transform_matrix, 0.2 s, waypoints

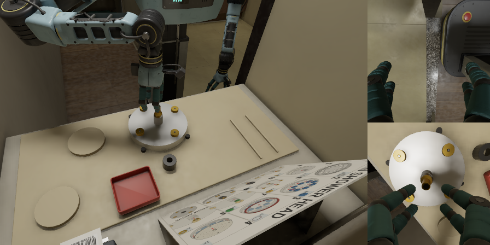R 356 -218 934, 0 0 -100, 88 -47 0, 39, tips 19 -28 131, 19 27 131, -19 27 131, -19 -27 131. L 0 310 578, 0 0 -100, 0 -100 0, 112, tips 19 66 131, 19 -66 131, -19 -66 131, -19 66 131. Base. Camera 818 -359 1358, -60 33 -73, 41 91 8
right matrix: 0.474 0.880 0.004 0.356 0.880 -0.474 0.003 -0.218 0.005 0.002 -1.000 0.934; gripper: 0.039; thumb: 0.019 -0.028 0.131; index: 0.019 0.027 0.131; middle: -0.019 0.027 0.131; ring: -0.019 -0.027 0.131
left matrix: 1.000 0.000 -0.002 0.000 0.000 -1.000 0.000 0.310 -0.002 0.000 -1.000 0.578; gripper: 0.112; thumb: 0.019 0.066 0.131; index: 0.019 -0.066 0.131; middle: -0.019 -0.066 0.131; ring: -0.019 0.066 0.131
base: 0.000 0.000 0.000

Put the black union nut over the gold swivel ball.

right matrix: 0.096 0.995 0.004 0.397 0.995 -0.096 0.001 -0.219 0.002 0.004 -1.000 0.938; gripper: 0.040; index: 0.019 0.028 0.131; middle: -0.019 0.028 0.131; ring: -0.019 -0.028 0.131
